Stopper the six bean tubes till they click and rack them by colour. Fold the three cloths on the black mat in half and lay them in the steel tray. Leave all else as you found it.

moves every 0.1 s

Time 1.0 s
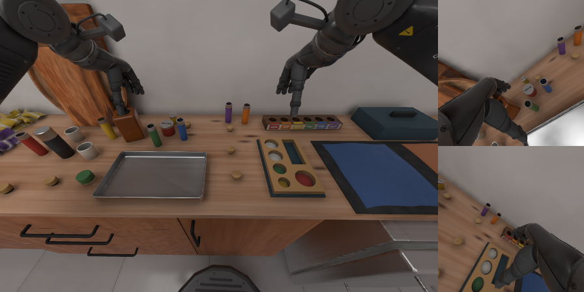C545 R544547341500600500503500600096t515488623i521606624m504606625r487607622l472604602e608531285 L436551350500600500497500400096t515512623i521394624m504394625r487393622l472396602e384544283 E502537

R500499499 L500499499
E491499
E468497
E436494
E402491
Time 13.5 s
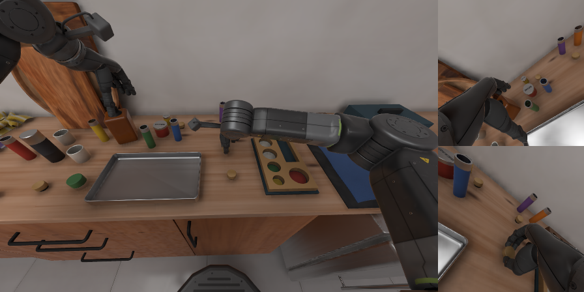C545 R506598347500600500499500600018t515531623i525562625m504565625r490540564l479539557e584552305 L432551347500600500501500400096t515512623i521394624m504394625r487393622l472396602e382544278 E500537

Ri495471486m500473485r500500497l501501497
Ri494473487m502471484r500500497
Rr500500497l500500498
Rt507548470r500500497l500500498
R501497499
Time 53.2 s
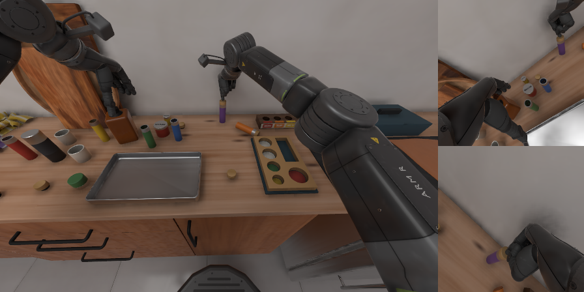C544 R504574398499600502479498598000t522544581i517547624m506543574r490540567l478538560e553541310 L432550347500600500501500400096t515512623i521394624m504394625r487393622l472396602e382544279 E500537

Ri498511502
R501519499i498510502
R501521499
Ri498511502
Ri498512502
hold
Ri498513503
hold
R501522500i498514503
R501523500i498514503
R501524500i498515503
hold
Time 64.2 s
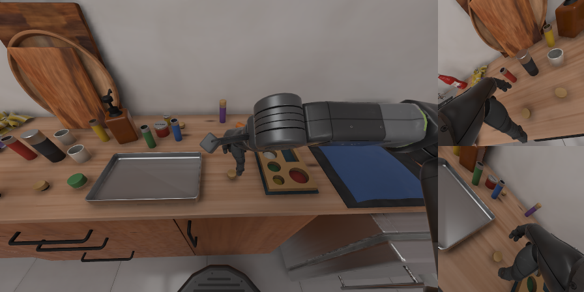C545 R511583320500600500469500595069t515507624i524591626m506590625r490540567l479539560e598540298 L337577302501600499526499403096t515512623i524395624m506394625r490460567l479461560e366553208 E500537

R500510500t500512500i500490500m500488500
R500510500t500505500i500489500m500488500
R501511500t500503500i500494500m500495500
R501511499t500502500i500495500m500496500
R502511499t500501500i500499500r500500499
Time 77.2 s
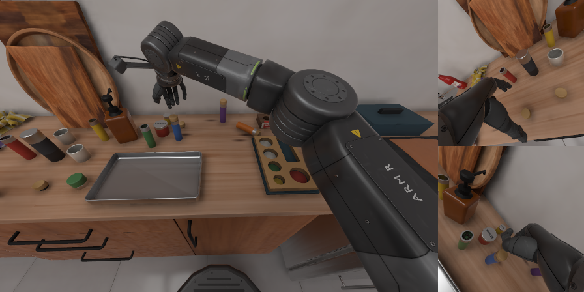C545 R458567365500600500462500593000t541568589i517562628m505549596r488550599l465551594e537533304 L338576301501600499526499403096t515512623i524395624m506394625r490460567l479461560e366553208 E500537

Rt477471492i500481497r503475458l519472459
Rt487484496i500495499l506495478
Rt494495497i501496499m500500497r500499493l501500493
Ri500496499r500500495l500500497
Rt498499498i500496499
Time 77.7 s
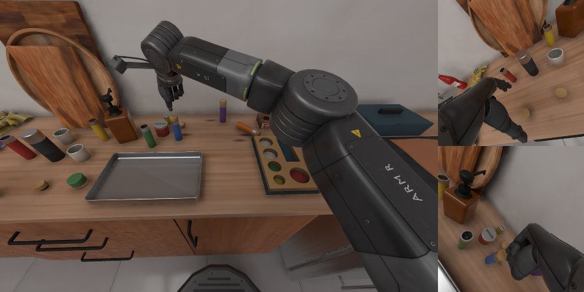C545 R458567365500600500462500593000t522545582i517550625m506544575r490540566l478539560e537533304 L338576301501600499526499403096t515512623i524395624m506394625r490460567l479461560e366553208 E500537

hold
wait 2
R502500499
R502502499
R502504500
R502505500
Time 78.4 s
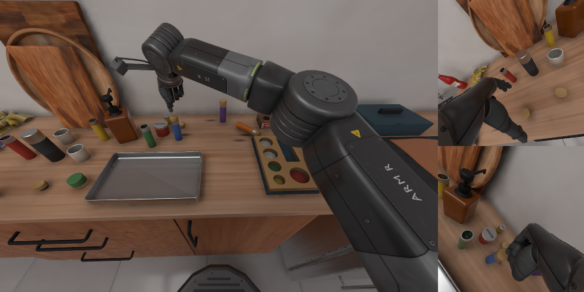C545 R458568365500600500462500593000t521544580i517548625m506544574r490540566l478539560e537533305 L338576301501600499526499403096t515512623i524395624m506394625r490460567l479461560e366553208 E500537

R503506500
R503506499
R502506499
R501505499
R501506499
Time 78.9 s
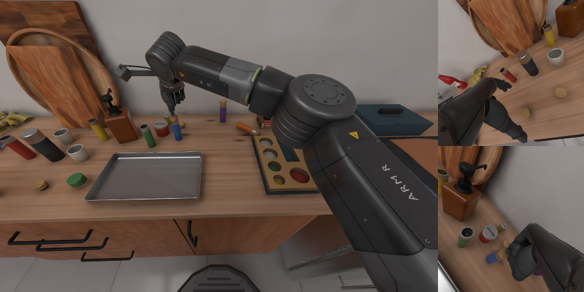C545 R459572366500600500462500593000t521544580i517548625m506544574r490540566l478539560e538535305 L338576301501600499526499403096t515512623i524395624m506394625r490460567l479461560e366553208 E500537

R501506499
R502506499
R502508499
R501509499
R501510499i500502501
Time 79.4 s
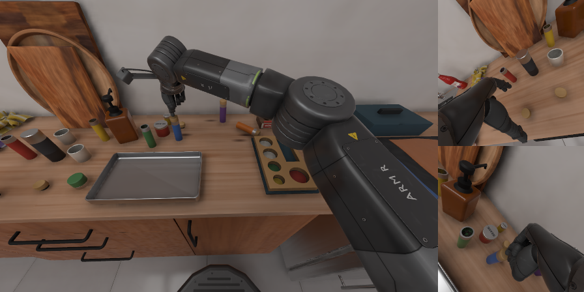C545 R459573366499600501462499593000t521544580i518545624m506544574r490540566l478539560e538536306 L338576301500600500526499403096t515512623i524395624m506394625r490460567l479461560e366553209 E500537

hold
Ri499505502
hold
Ri499505502
hold
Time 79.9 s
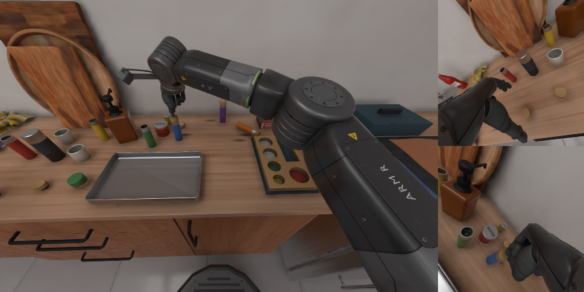C545 R459573366499600501462499593000t521544580i518545624m506544574r490540566l478539560e538536306 L338576301501600500526499403096t515512623i524395624m506394625r490460567l479461560e366553209 E500537

Ri499506502
R501511499
R501512499i499507502
R501514499
R501515499i499508502
R500516499i499507502
R500517499i499508502
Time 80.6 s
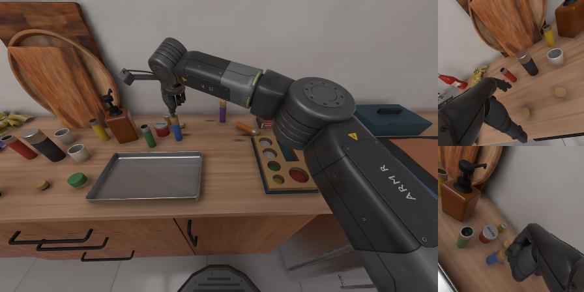C545 R458573367498600502462498593000t521544580i518545623m506544574r490540566l478539560e539536307 L338576302500600500526500403096t515512623i524395624m506394625r490460567l479461560e366553209 E500537

hold
Ri498511503
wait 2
R500518499i498509503
R500520499
R500521499i498510503
R501522499i498512503
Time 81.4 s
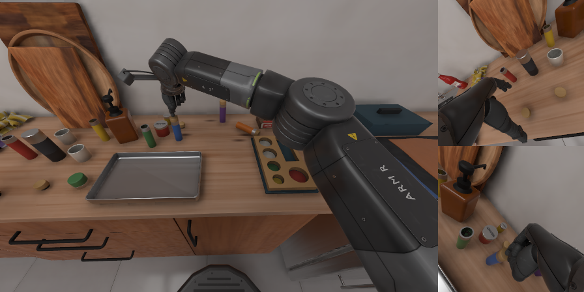C545 R458573367498600502462497593000t521544580i518545623m506544574r490540566l478539560e539536307 L338576302500600500526500403096t515512623i524395624m506394625r490460567l479461560e366553209 E500537

Ri498513504
hold
R500523499
Ri498513504
Ri497514504
R500521499i497515504
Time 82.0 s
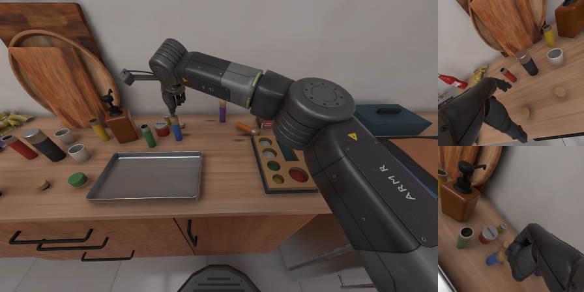C544 R458573367498600502462497593000t521544580i518545623m506544574r490540566l478539560e539536307 L337576302500600500526500403096t515512623i524395624m506394625r490460567l479461560e366553210 E500537

R500518498
R500514499i497515504
R500508499i497515504
R501501499i497515504
R501492500
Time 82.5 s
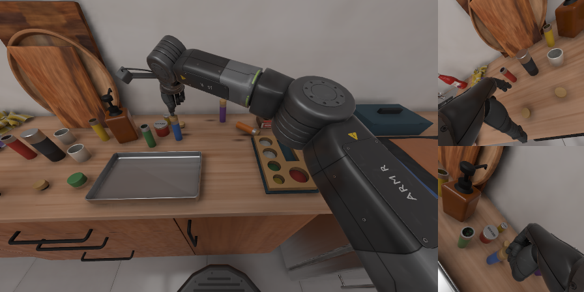C545 R458572366499600501462499593000t521544580i516553626m506544574r490540566l478539560e538535306 L338576301501600500526499403096t515512623i524395624m506394625r490460567l479461560e366553209 E500537

R502486500i498512502
R503481500i500499500
R507483501i501493498
R512487503500501500500i501491498
R518491506i501492498
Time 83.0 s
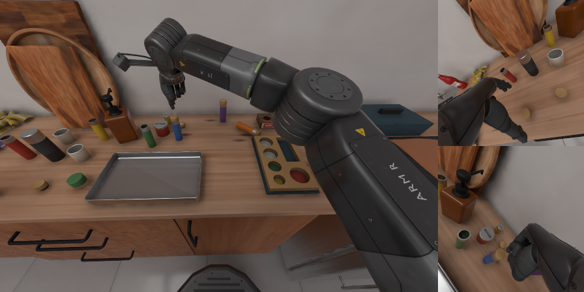C545 R461566366500600500462500593000t521544580i517551626m506544574r490540566l478539560e538532305 L338576301501600500526499403096t515512623i524395624m506394625r490460567l479461560e366553208 E500537

R522493509500502500500
R525494511500502500500
R529494512500503500500
R530495511500503500500
R530497511
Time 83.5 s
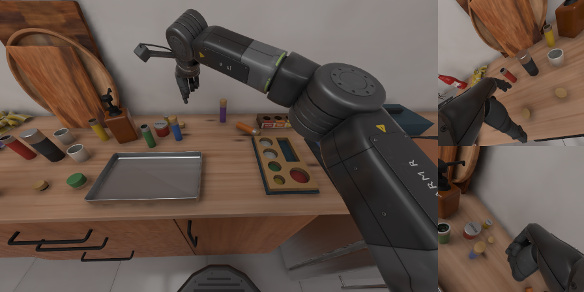C545 R472563372500600500466500594000t521544580i517548625m506544574r490540566l478539560e546531306 L338576301501600499526499403096t515512623i524395624m506394625r490460567l479461560e366553208 E500537

R528498511500502500500
R526499511500503500500
R524499510500503500500
R524499510500503500500
R524499510500502500500
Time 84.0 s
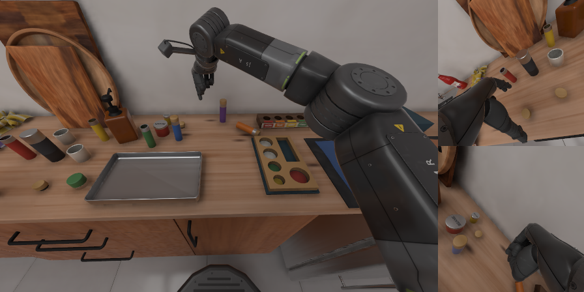C545 R485563378500600500470500595000t521544580i517548625m506544574r490540566l478539560e554531307 L338576301501600499526499403096t515512623i524395624m506394625r490460567l479461560e366553208 E500537

R524500510500502500500
R523500510500502500500
R523500510500503500500
R522499510500503500500
R522500510500503500500
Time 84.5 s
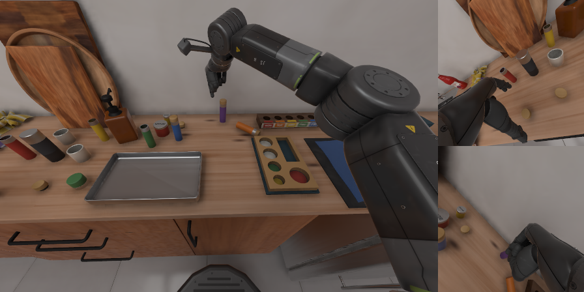C545 R495563383500600500474500597000t521544580i517548625m506544574r490540566l478539560e559532307 L338576301501600499526499403096t515512623i524395624m506394625r490460567l479461560e366553208 E500537

R520500509500502500500
R518500507500502500500
R516499506500502500500
R513499505500502500500
R510499504
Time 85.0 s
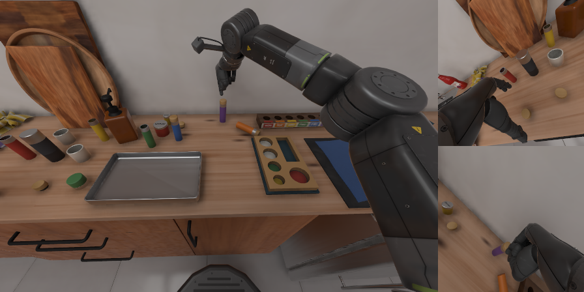C545 R503563387500600500478500597000t521544580i517548625m506544574r490540566l478539560e562533307 L338576301501600499526499403096t515512623i524395624m506394625r490460567l479461560e366553208 E500537

R508500503
hold
R503499500
hold
hold
hold
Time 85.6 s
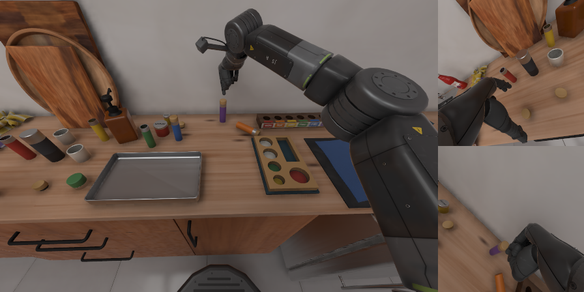C545 R505563388500600500478500598000t521544580i517548625m506544574r490540566l478539560e562533307 L338576301501600499526499403096t515512623i524395624m506394625r490460567l479461560e366553208 E500537

L501500499t500497501i500506501m500503500
L501502499t500492501i500511501m500508500
L501505498t500488501i500514500m500512500
L501508498t500488500i500512500m500512500
L500510498t500489500i500512500m500512500
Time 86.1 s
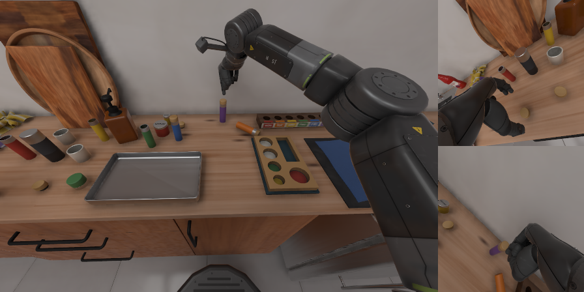C545 R505563388500600500478500598000t521544580i517548625m506544574r490540566l478539560e562533307 L338579301500600499526499403073t515498624i524412625m506408625r490460567l479461560e366553207 E500537

L500510498t500488500i500513500m500512500
L500510498t500486500i500506500m500512500
L501510498i500505500m500506500
L501511499t500497500m500505500
L501511498t500502500i500501500m500501500
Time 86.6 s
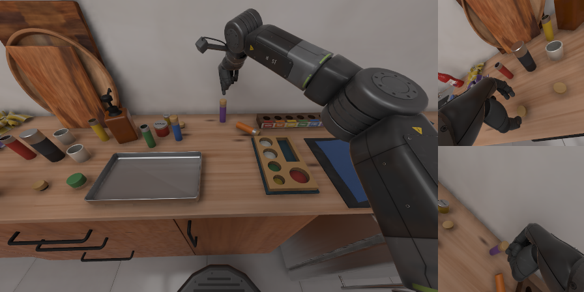C545 R505563388500600500478500598000t521544580i517548625m506544574r490540566l478539560e562533307 L337585301501600499526499403047t515484624i524423625m506421625r490460567l479461560e367553205 E500537

R501499499500501500500 L501511498t500497500i500502500m500503500r500500499l500500499
L501511498t500499500i500501500l500499500
L500510499t500497500i500502500
L500510498t500499500i499500500
L500510498i500499500
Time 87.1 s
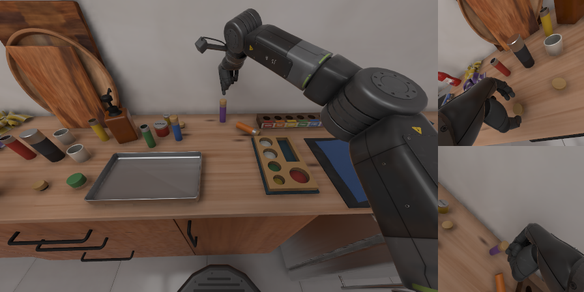C545 R505563388500600499479501598000t521544580i517548625m506544574r490540566l478539560e562533307 L337591300501600499526499403044t515483624i523424625m506424625r490460566l479460560e367552204 E500537

L501511498i500499500l500501500
L501510499
L501510499
L500508499
L501507498
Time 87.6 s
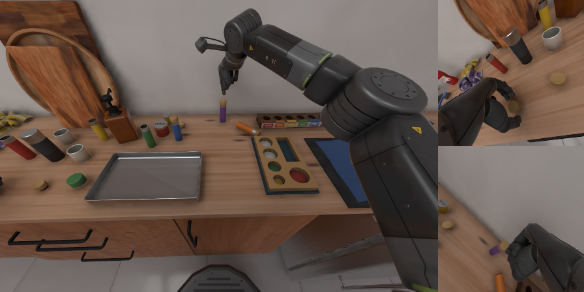C545 R505563388500600499479501598000t521544580i517548625m506544574r490540566l478539560e562533307 L337596300501600499526499403044t515482624i524424625m506424625r490460566l479461560e367552203 E500537

L501504498
L501502499
hold
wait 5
Lt500497500i500503500m501503500
Lt500495500i500505500m501505500
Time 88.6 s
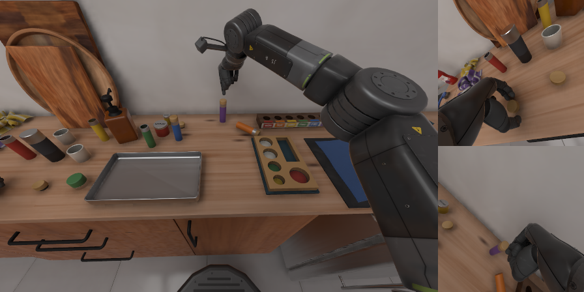C545 R505563388500600499479501598000t521544580i517548625m506544574r490540566l478539560e562533307 L337598300501600499526499403042t515482624i524424625m506424625r490460566l479461560e367552203 E500537

Li500505500m500505500
Lt500496500i500505500m500505500
Lt500496500i500505500m500505500
Lt500496500i500505500m500505500
Lt499496500i500505500m500505500
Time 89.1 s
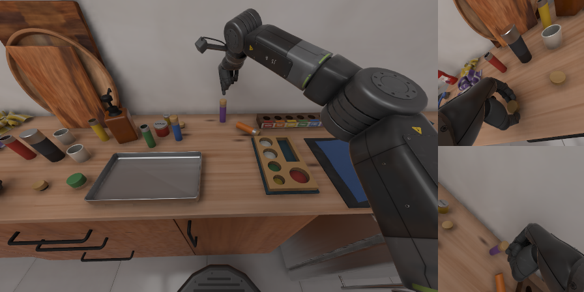C545 R505563388500600499479501598000t521544580i517548625m506544574r490540566l478539560e562533307 L337598300501600499526499403027t516475625i524433625m506433625r490460566l479461560e367552203 E500537

Lt499495500i500505500m500505500
Lt499500500i500505500m500501500
Lt500497499i500501499m500502499
Lt501491498i499502499m500504498l500499499
Lt502486497i499504499m500506498r500500497l501500497
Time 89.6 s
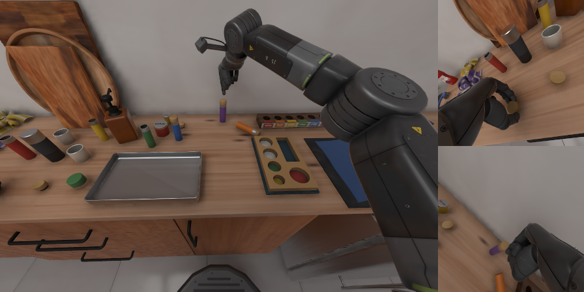C545 R505563388500600499479501598000t521544580i517548625m506544574r490540566l478539560e562533307 L337598300501600499526499403024t515474625i524436625m507435625r490460566l479461559e367552203 E500537

Lt501488497l501500497
Lr500500497l501500497
Lm499506498r499500497l501500497
L501499499t500490498
Li499505498r500500497l500500498
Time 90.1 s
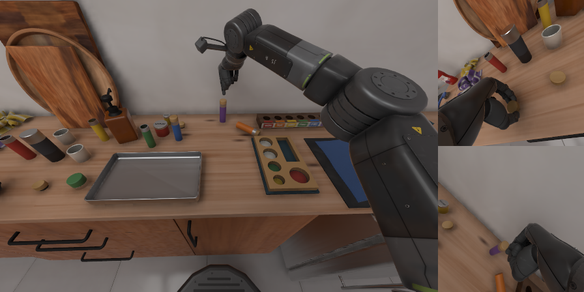C545 R505563388500600499479501598000t521544580i517548625m506544574r490540566l478539560e562533307 L337598300501600499526499403022t515473624i524436626m506435626r490460561l480461555e367552203 E500537

hold
Lr500499497l500499498
hold
L501499498
Lr500499499l500499499
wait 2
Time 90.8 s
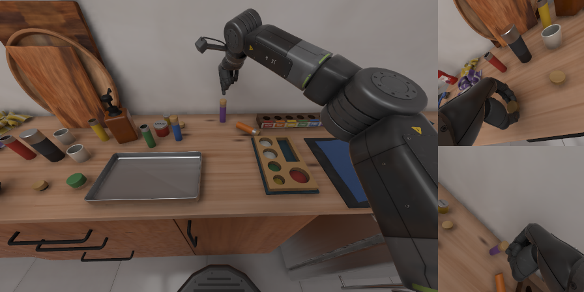C545 R505563388500600499479501598000t521544580i517548625m506544574r490540566l478539560e562533307 L337598300500600499526499403022t515473625i523437625m506435626r490459557l479459552e367552203 E500537

L500494499r499499499l500499499
L500487499
L501479500
L501473502
L500470504e497502510
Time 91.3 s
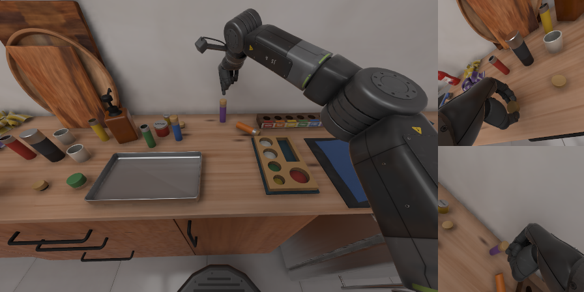C545 R505563388500600499479501598000t521544580i517548625m506544574r490540566l478539560e562533307 L337591300500600499526499403022t515473625i523437625m506435626r490458556l478458551e367552204 E500537

L499469506e497503511
L498470509e496502516
L497471514
L495472519
L494473524
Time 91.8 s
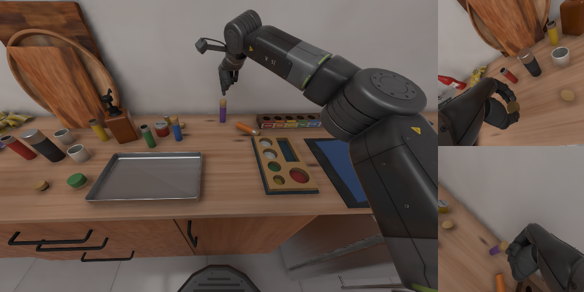C545 R505564389500600499479501598000t521544580i517548625m506544574r490540566l478539560e562533307 L335578306501600499526499403022t515473625i523437625m506435626r490458556l478458551e365553213 E500537

L494476526
L495478528
L495482528
L495486529501499501500
L495490529
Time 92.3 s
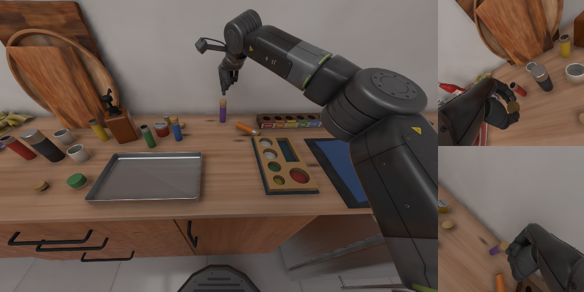C545 R505564388500600499479501598000t521544580i517548625m506544574r490540566l478539560e562533307 L331569320501600500526499404022t515473625i523437625m506435626r490458556l478458551e364552231 E500537

L495492529
L496493529
L497494528
L498495525
L498496521
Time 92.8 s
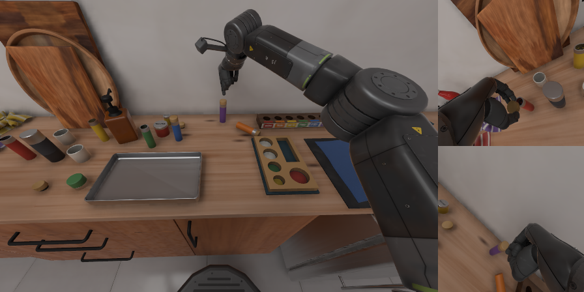C545 R505564388500600499479501598000t521544580i517548625m506544574r490540566l478539560e562533307 L329566334501600500527500404022t515473625i523437625m506435626r490458556l478458551e367551248 E500537

L499497515
L500498510
L500498505
hold
L501498499
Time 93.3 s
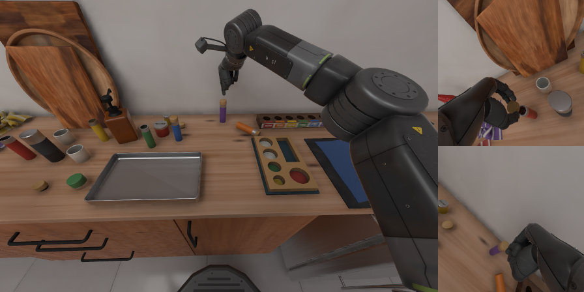C545 R505563388500600499479501598000t521544580i517548625m506544574r490540566l478539560e562533307 L328566339500600500527500404022t515473625i523437625m506435626r490458556l478458551e368549254 E500537

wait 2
L501500499
L501501499
L501503499
L502504498
L502505498
